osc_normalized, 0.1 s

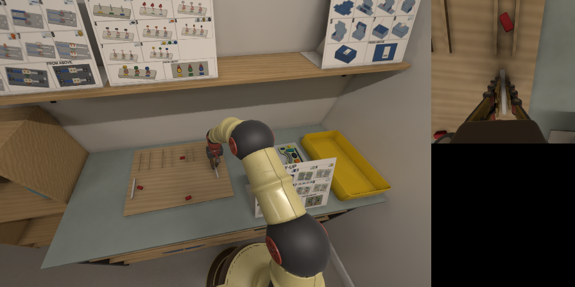R 580 319 36, -1 0 -100, 46 -89 0, 11. Base. Camera 55 211 904, 63 12 -77, 19 -98 0

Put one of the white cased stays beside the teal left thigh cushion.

[0.002, -0.007, 0.044, 0.000, 0.000, 0.000, 0.88, 0.000, 0.000, 0.000]
